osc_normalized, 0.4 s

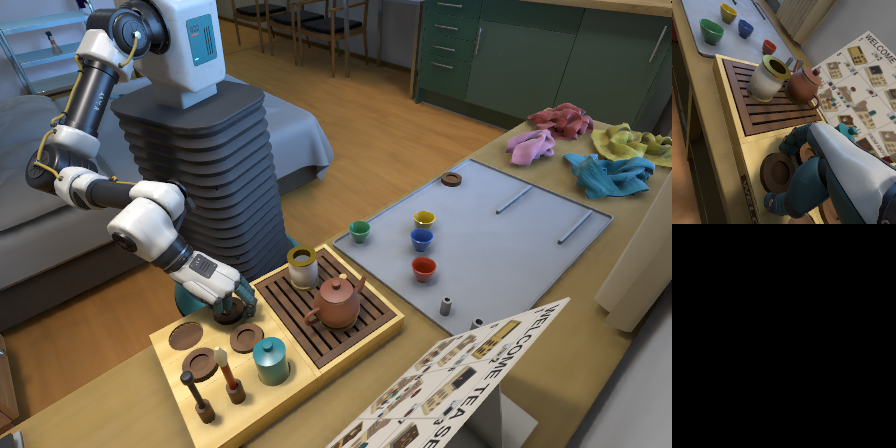R 485 -457 54, 0 0 -100, 96 28 0, 61, tips 15 8 124, 24 84 125, 6 85 125, -10 42 56, -22 41 51. Base. Camera 911 -753 631, -40 66 -63, 87 48 -4

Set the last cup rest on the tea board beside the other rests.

[0.019, 0.051, 0.244, -0.008, -0.002, 0.014, -0.28, 0.000, 0.000, 0.000, 0.000, 0.000, 0.000, 0.000, -0.006, 0.001, 0.001, -0.004, 0.038, -0.002, -0.013, 0.032, 0.000, 0.000, 0.000]
